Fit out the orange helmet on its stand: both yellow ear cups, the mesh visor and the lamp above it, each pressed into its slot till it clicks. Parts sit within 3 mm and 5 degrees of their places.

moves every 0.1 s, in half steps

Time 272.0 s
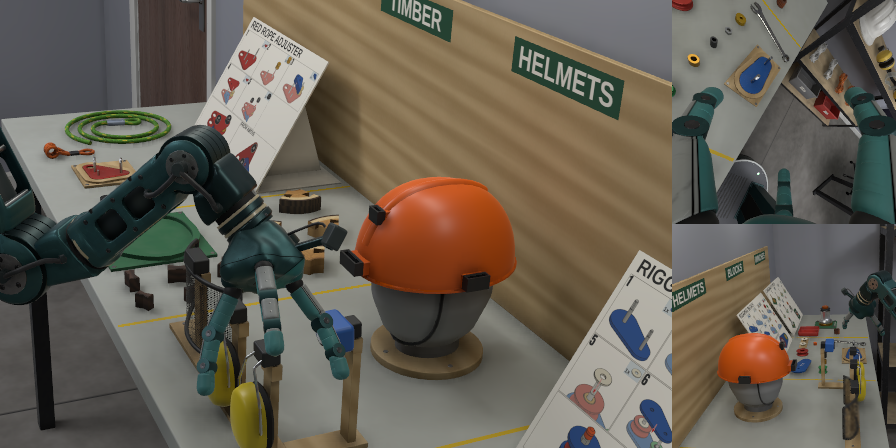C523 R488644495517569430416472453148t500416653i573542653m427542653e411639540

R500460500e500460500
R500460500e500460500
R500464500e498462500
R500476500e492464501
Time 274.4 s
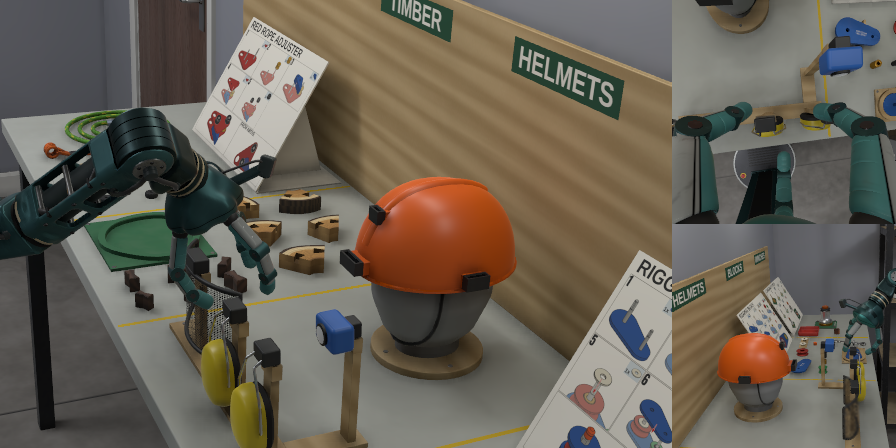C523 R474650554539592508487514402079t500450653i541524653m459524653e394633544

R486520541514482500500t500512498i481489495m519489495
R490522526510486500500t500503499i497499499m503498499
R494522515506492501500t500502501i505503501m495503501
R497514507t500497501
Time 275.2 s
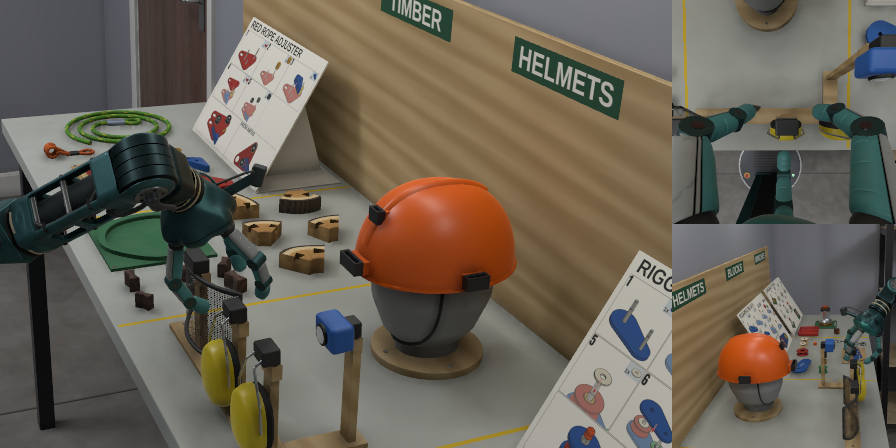C523 R471654560538591518495521402076t500454653i540523653m460523653e390633545

R496522490t500509500i492496500m508496500
R496528490t500512500i489494500m511494500
R497528494t500512500i489494500m511494500
R498520498t500512500i489494500m511494500
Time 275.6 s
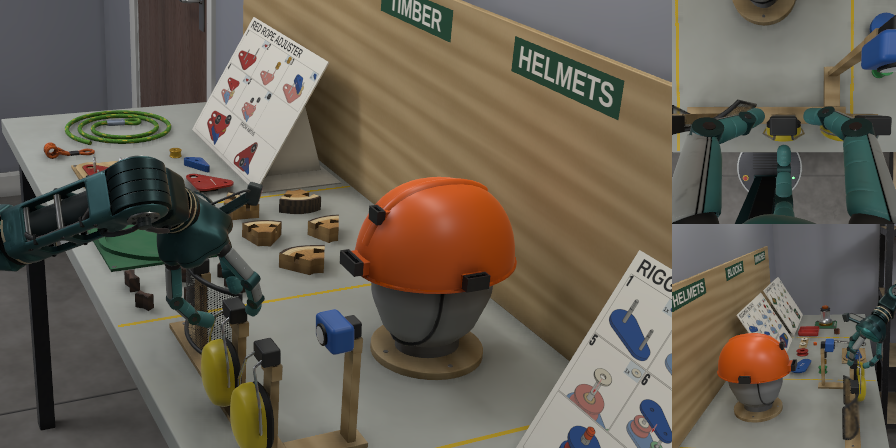C523 R471660558539590518495522402050t500467653i529517653m471517653e387634545

R500512500t500512500i489494500m511494500
Rt500512500i489494500m511494500
Rt500500499i489494500m511494500
Rt500507496i491495495m507496496
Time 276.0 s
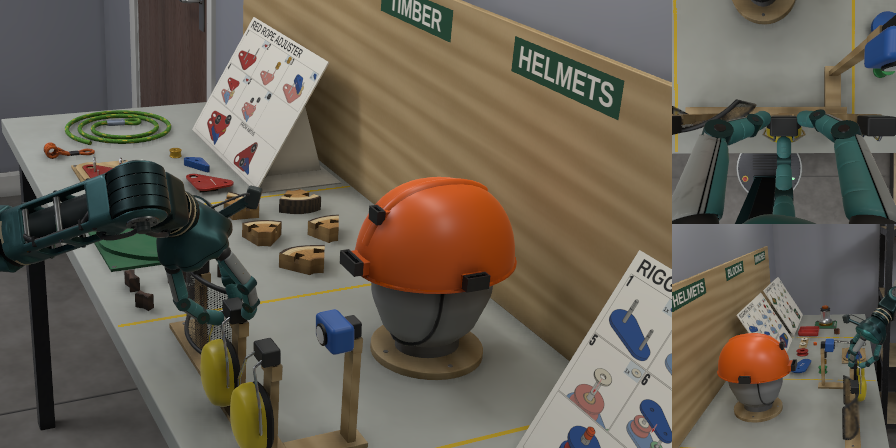C523 R471661558539590518495522402032t500472653i522513655m483510653e387634545

Rt500520490i476486485m519489487
Rt500533483i465480473m528484476
R498500500t500534481i463478470m527484477
Ri463478471m526485479
Rm525485480
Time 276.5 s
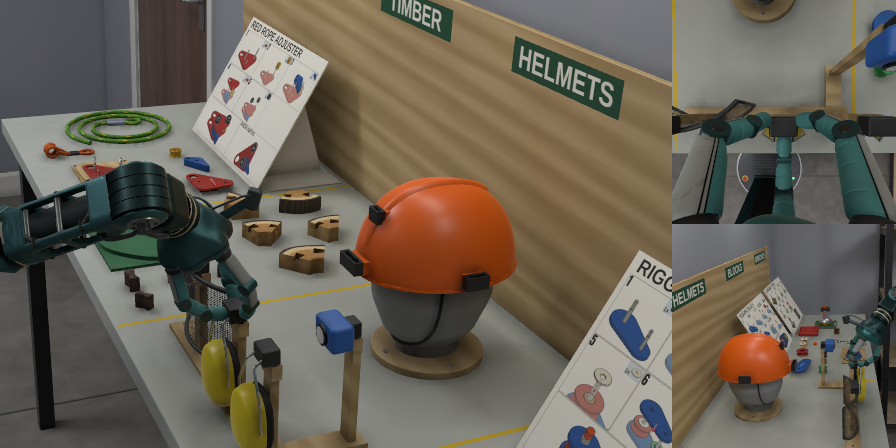C523 R471662558539590518495521402026t500474652i521512652m488507648e387634545

hold
Rm524485481
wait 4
Ri464477471m524485481
R498498498i464477471m524485481
Ri464477471m524485482
Ri464477471m524485482
R498490500i464477471m523485482
R498476500i464477471m523485482
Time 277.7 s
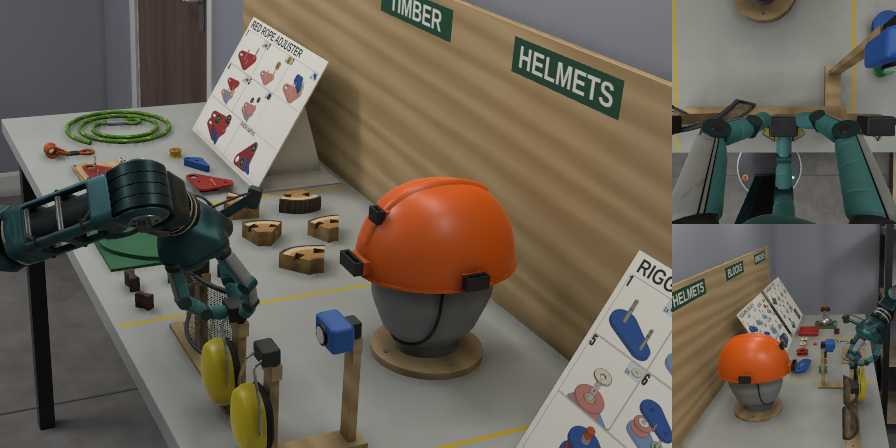C523 R471660558538591518495521402026t500474652i521512652m488507648e387634545

R493458497500500500500i464477471m523485482
R485446496497500505500t500528485i469479477m517488487
R475434498t500526488i472481480m515490490
R470420503498502500500t500529485i468479476m518488487
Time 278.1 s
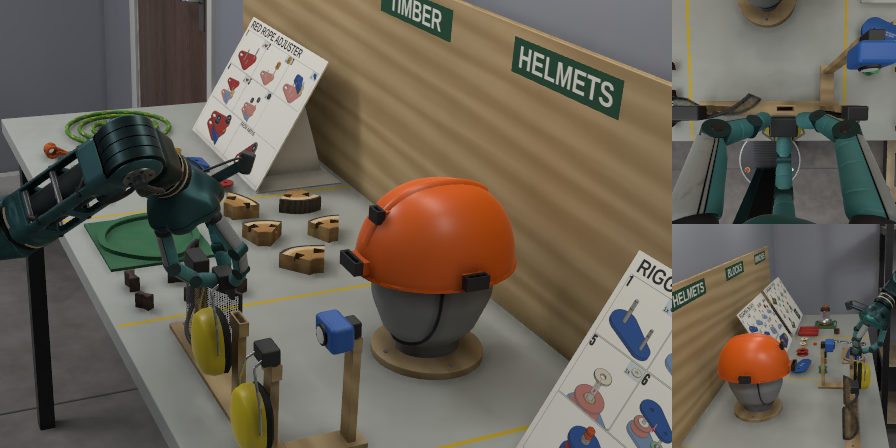C523 R467647558537591516495520402026t500474652i521512652m488507648e390633545

R475410510499502496500t500532483i465477473m521486484
R483402523502504490500t500533481i464476470m523485482
R500414540499492478500i464476470m523485482
R515446558484468462500i464476470m522485482
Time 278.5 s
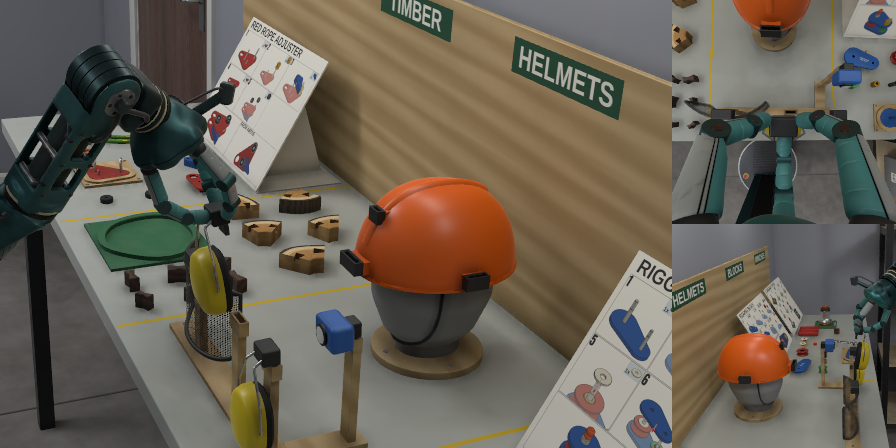C523 R465628564548586516501518402025t500474652i521512652m489507648e396632544

R524478563468450452500t500533482i464476471m522485483
R525502559459442448500i464476471m522485483
R522516553456440448500i464475470m522485483
R518522548454440450500i464475470m522485483
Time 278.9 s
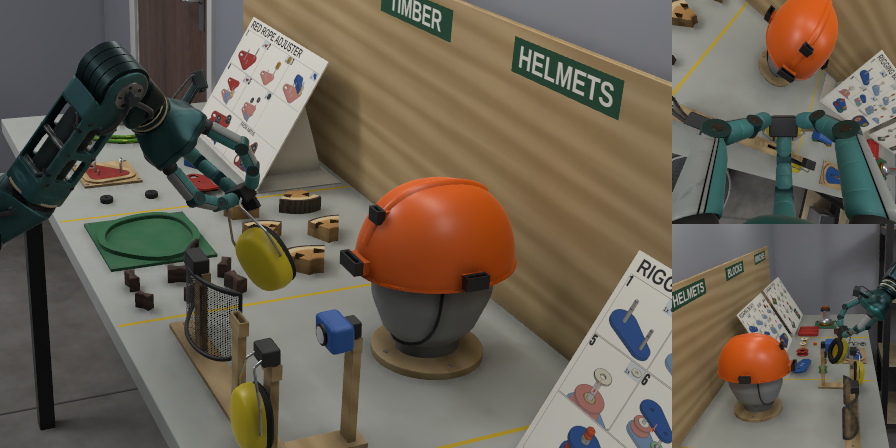C523 R471629577571568518543478412025t500474652i521512652m489507648e393633548

R513524545450438451500i464475470m522485483
R513526543448438453500i464475470m522485483
R512524541447438456500i464475470m522485483
R510522541447436458500i464475470m521485483
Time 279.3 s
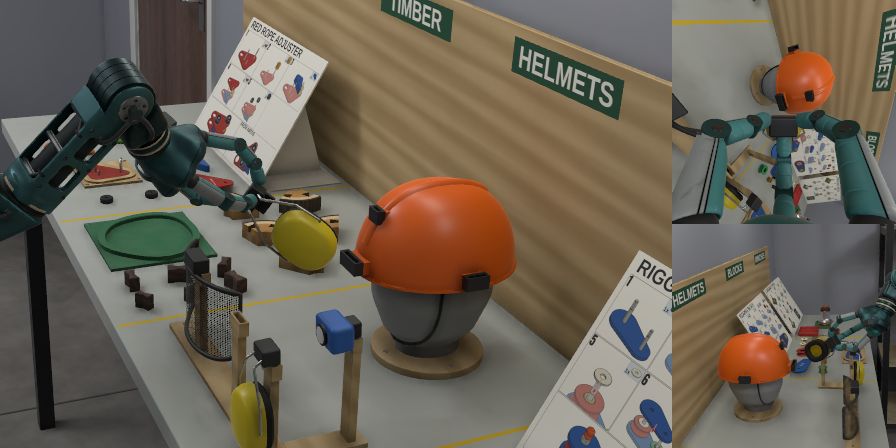C523 R474633585580552529559437449025t500474652i521512652m489507649e388634550

R508520539445434460500i464475470m521485484
R508520537444434462500i464475470m521485484
R507518535442434466500i464475470m521485484
R507516535442434468500i464475470m521485484
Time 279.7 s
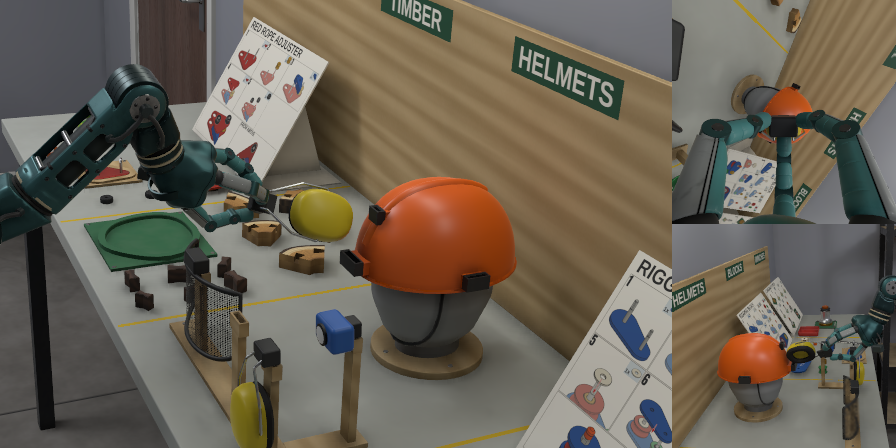C523 R476638595573546550544412518025t500474652i521512652m489507649e389634552

R508516537441434471500i464474470m521485484
R508516539439434475500i464474470m521485484
R510514539440432481500i464474470m520485484
R510514539439432485500t500533481i465474469m520485484
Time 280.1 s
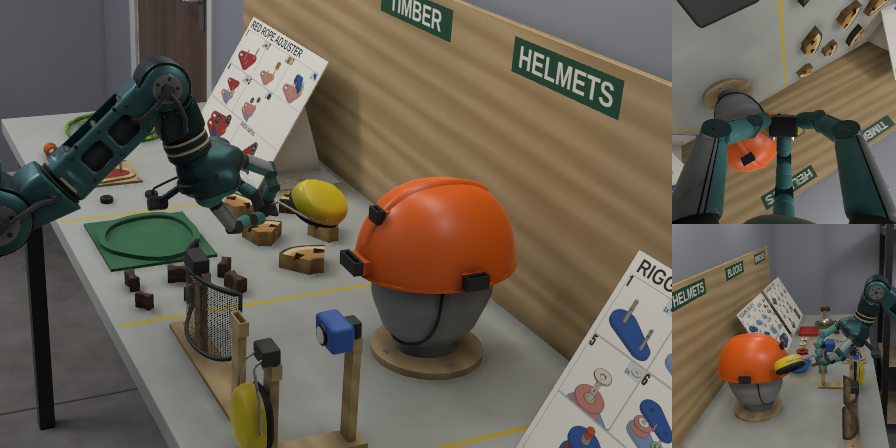C523 R477642603556558559511424564025t500474652i521512652m489507649e397632557

R510514541437432487500i465474469m520485484
R511512543436432494500i465474469m520485484
R509508545433434500500i465474469m520485484
R505504548432436506500i465474469m520485484
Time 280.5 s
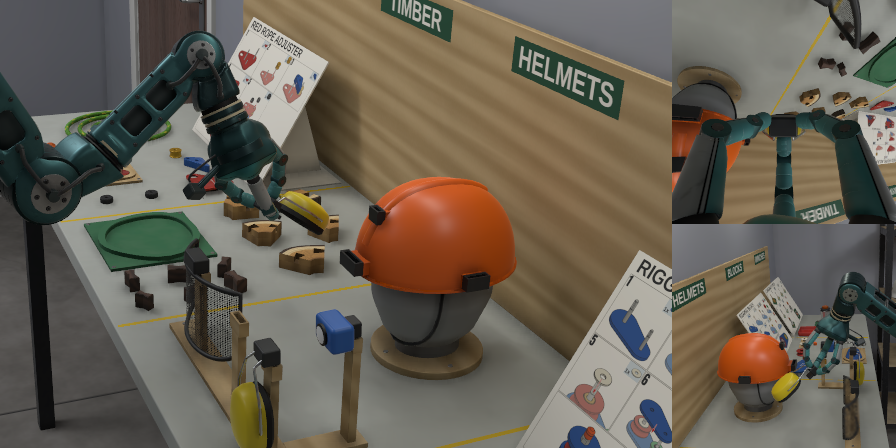C523 R479645613527586543461469587025t500474652i521512652m489507649e409626569

R504500552433438510500i465474469m520485484
R501496557431440515500i465474470m519485485
R497492559432446517500i465474469m519485485
R493488560433450514500i465474469m519485485
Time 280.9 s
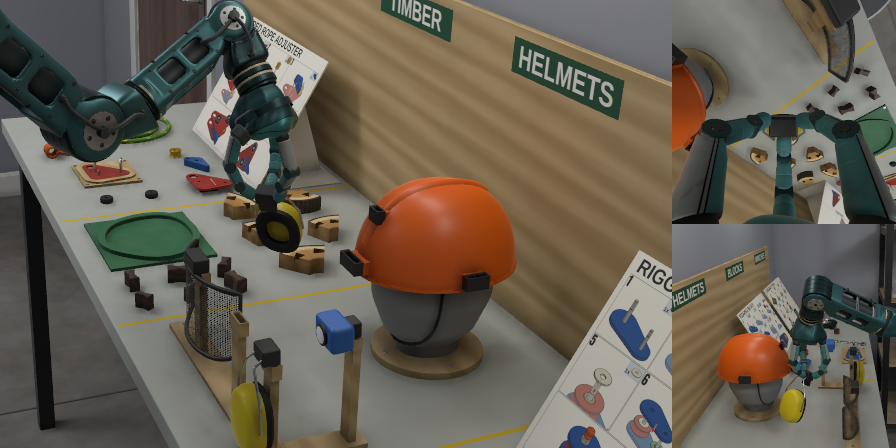C523 R478645624505600500428504569025t500474652i521512652m489507649e419612589

R490484556439454511500i465474469m519486485
R488482552447458508500i465474469m519486485
R489484544458464506500i465474469m519486485
R489486536468470505500i465474469m519486486
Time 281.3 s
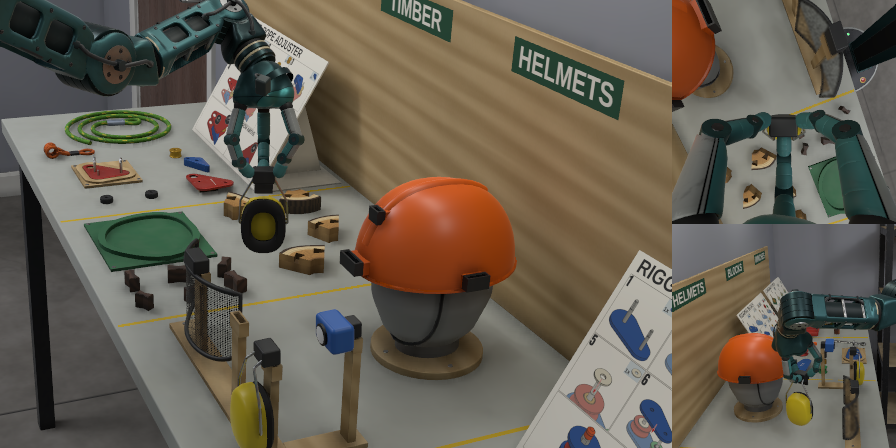C523 R476641634504593464410520539025t500474652i521512652m489507649e420594607

R492490524478478501500i465473469m518486486
Ri465473469m518486486
R500500500500498500500i465473469m518486486
Ri465473469m518486486
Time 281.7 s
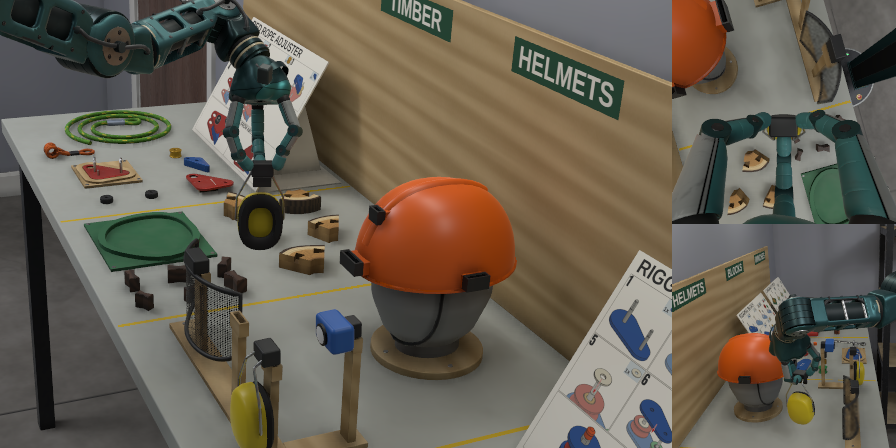C523 R475640636507590458407522531025t500474652i521512652m489507649e419589611

Ri465473469m518486486
Ri465473469m518486487
Ri465473469m518486487
R500502502i465473469m518486487
Ri465473469m517486487
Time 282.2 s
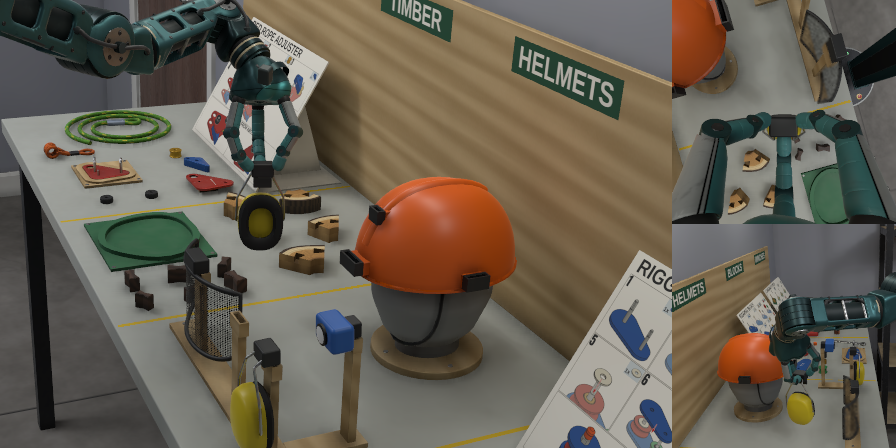C523 R475640636507590458407522531025t500474652i521512652m489507649e419589611

Ri465473469m517486487
Ri465473469m517486487
Ri465473469m517486487
Ri465473469m517486488 B501500500
Ri465473469m517486488 B509500497
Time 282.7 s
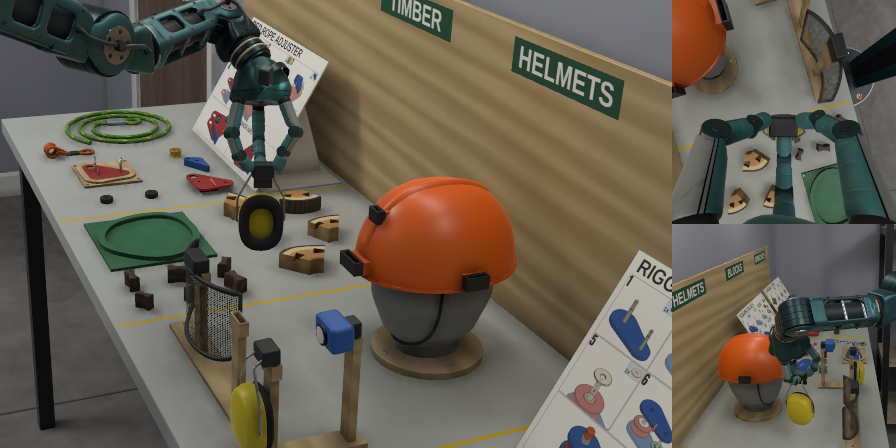C523 R475640636507590458407522531025t500474652i521512652m489507649e419589611

Ri465473469m517486488 B523500493
R506502501i465473469m516486488 B538500489
Ri465472469m516486488 B548499486
Ri465472469m516486488 B553499484
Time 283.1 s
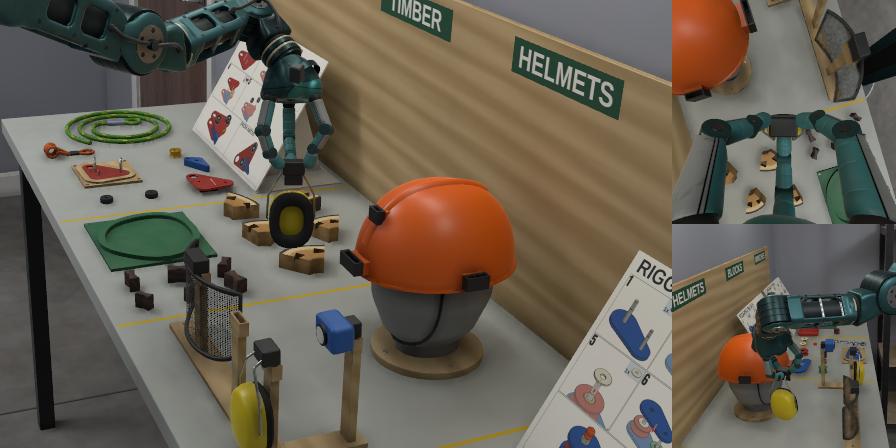C523 R491640638506590458408522534025t500474652i521512652m489507649e434589615

Ri465472469m516486488 B551499486
Ri465472469m516486488 B544500489
Ri465472468m516486488 B531500492
Ri465472468m516486488 B514500495
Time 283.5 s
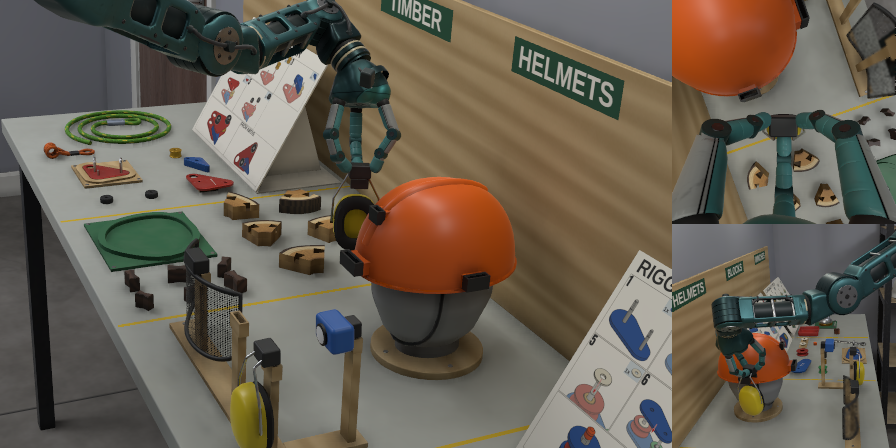C523 R514641642504590457410521537025t500474652i521512652m489507649e455589620

Ri465472468m515486488
Ri465472468m515486488
Ri465472468m515486488
Ri466472469m515486489
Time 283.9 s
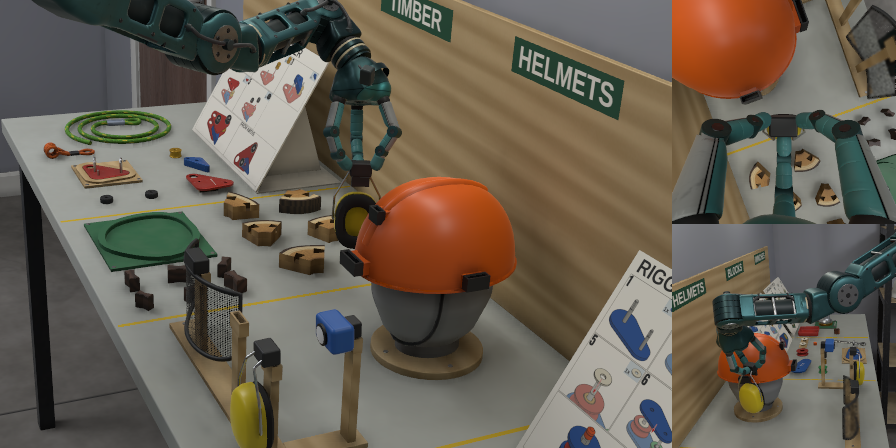C523 R513640641504590458410522537025t500474652i521512652m489507649e455589620

Ri466472468m515486489
Ri466472468m515486489
Ri466472468m515486489
Ri466472468m514486489
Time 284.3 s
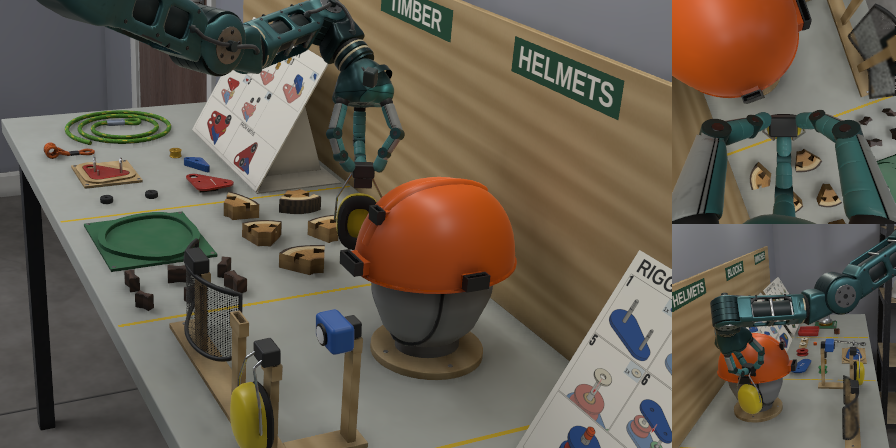C523 R514641641504590457410521537025t500474652i521512652m489507649e455589620

Ri466472468m514486489
Rt501534480i466472468m514486489
R517506495500488502500i466472468m514486489
R534512487500476502500i466472468m514486489
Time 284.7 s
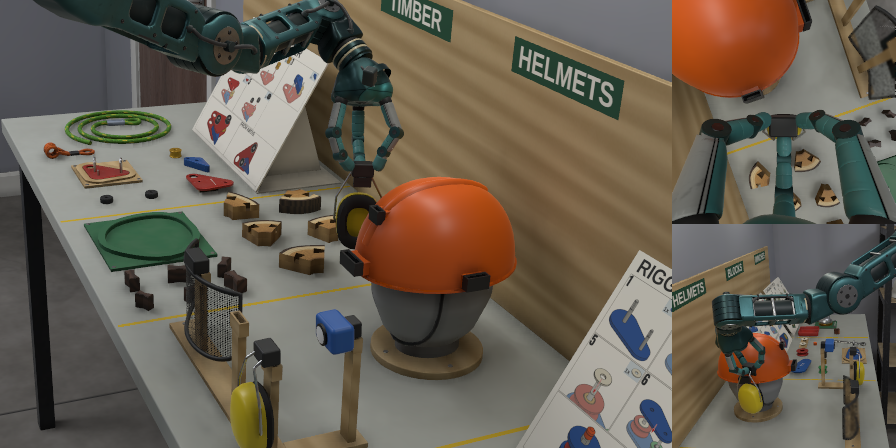C523 R515641641505590458408521534025t500474652i521512652m489507649e455590619

R541512479500468502500i466471468m514486489
R541510479502464500500i466471468m514487490
R533510481502468498500i466471468m514487490
R526508486500476498500i466471468m513487490
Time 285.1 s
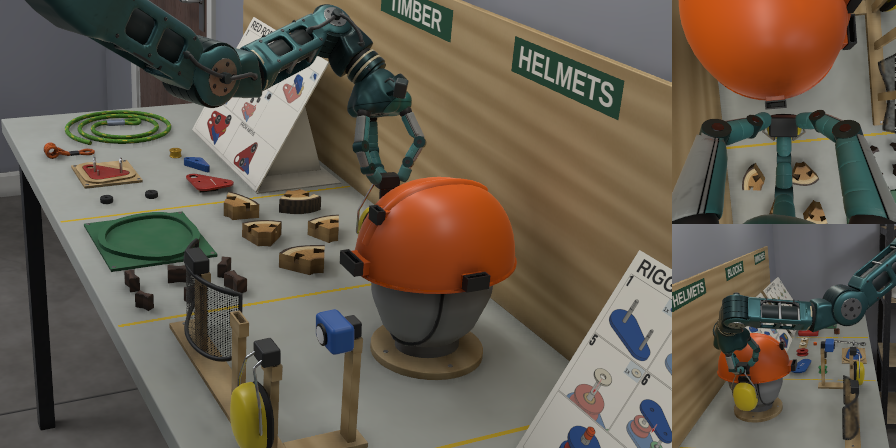C523 R524643637515591461403521511025t500474652i521512652m489507649e455600612

R515504494500486498500i466471468m513487490
Ri466471468m513487490
R500500500i466471468m513487490
Rt501534480i466471468m513487490
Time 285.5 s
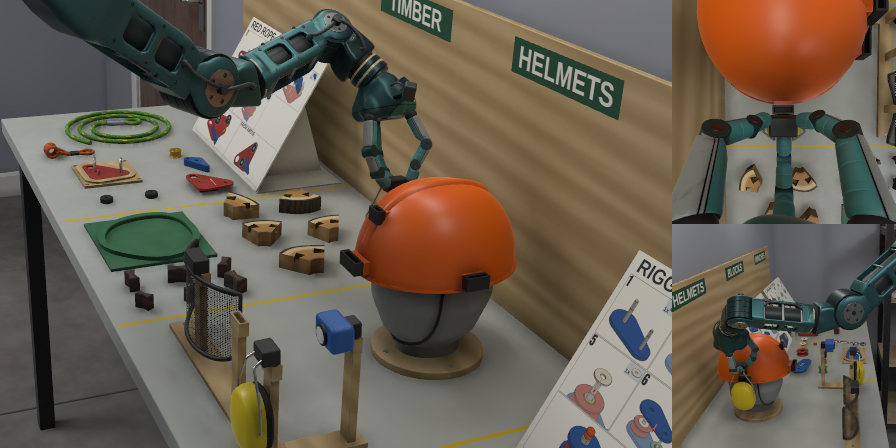C523 R526644636518591462402521505025t500474652i521512652m489507649e454602610

Rt501534480i466471468m513487490
Rt501534480i466471468m513487491
R502500498502500502500t501534480i466471468m512487491
R506502489509498503500t501534480i466471468m512487491
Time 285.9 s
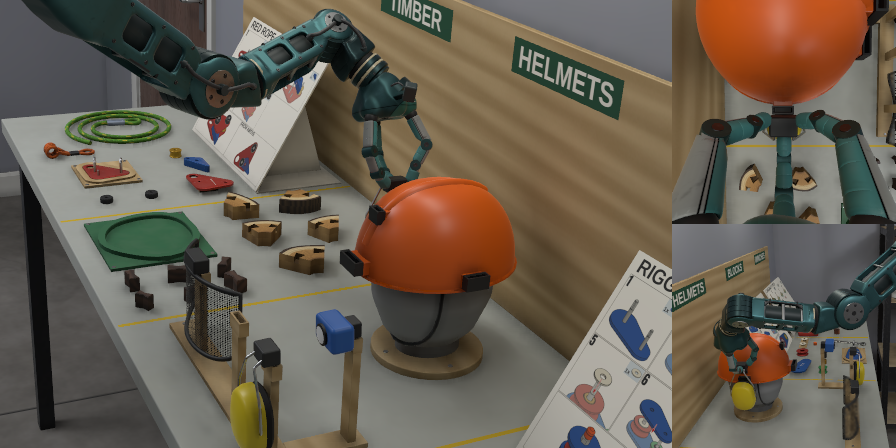C523 R526644636517591463402521505025t500474652i521512652m488507649e455602610

R509504482515498504500t501534480i466471468m512487491
R509506480515498506500t501534480i466471468m512487491
R506508487513498504500t501534480i466471468m512487491
R503512493t501534480i466471468m512487491
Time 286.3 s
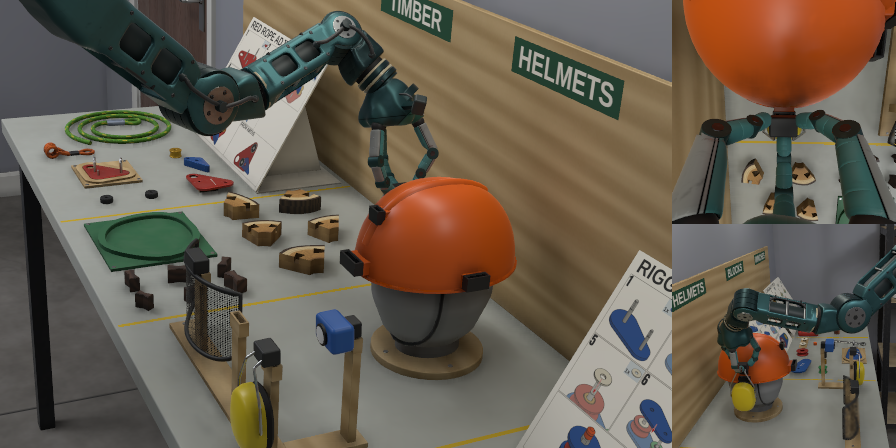C523 R528646633515595472402517505025t500474652i521512652m488507649e455606605

R500512500t501534480i466471468m512487491
R498512502t501534480i466471468m512487491
R498512502t501534480i466471468m512487491
R500512500t501534480i466470468m511487491
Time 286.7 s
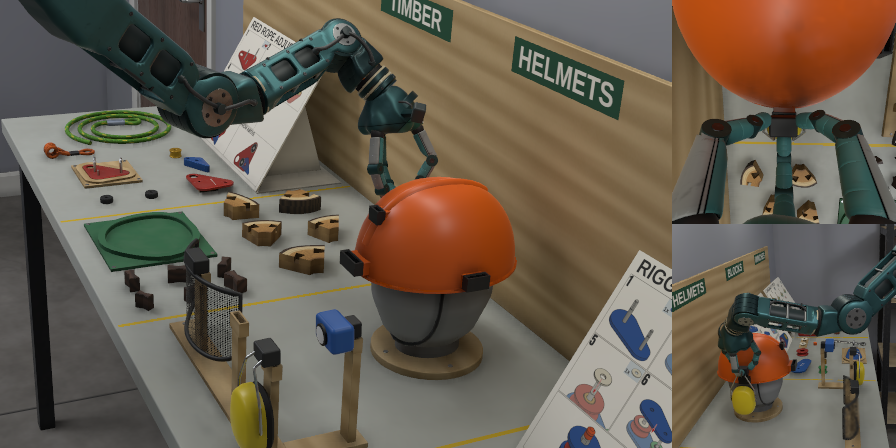C523 R528649633515595472402517505025t500474652i521512652m488507649e455607604

R500508498t501534480i466470468m511487492
R500504498t501534480i466470468m511487492
Rt501534480i466470468m511487492
Rt501534480i466470468m511487492
Rt501534480i466470468m511487492
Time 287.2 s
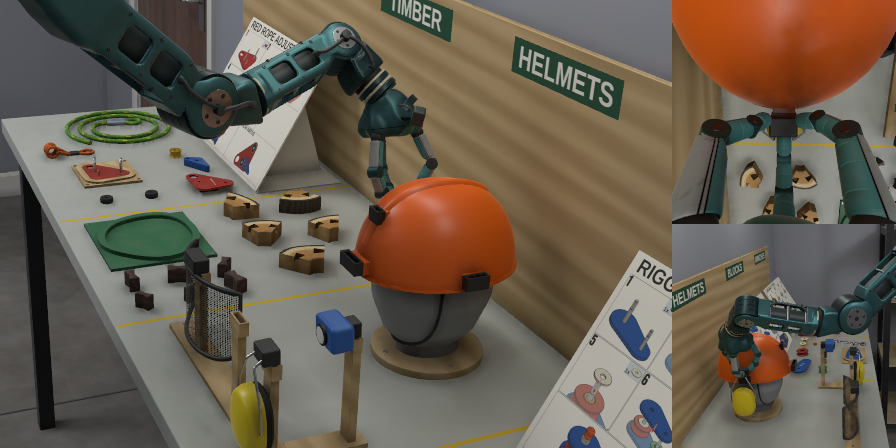C523 R528650633515595472402517505025t500474652i521512652m488507649e455607604

R500502500t501534480i466470468m511487492
R500508500t501534480i466470468m511487492
R500514500t501534480i466470468m511487492
R500518500t501534480i467470468m510487492
